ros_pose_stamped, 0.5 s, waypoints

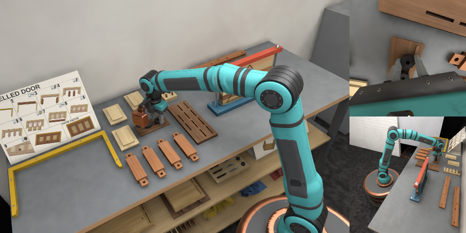R 672 409 29, 0 0 -100, -82 -57 0, 34. Base. Camera -309 616 915, 72 -22 -66, -35 -93 -8
pose: {position: {x: 0.6717, y: 0.4087, z: 0.0286}, orientation: {x: 0.886, y: -0.463, z: 0.000, w: 0.002}}
gripper: {position: 0.0342}
base: {forward: 0.0000, left: 0.0000, turn_left: 0.000}

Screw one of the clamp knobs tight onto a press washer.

pose: {position: {x: 0.6739, y: 0.3934, z: 0.0755}, orientation: {x: 0.888, y: -0.459, z: 0.002, w: 0.000}}
gripper: {position: 0.0000}
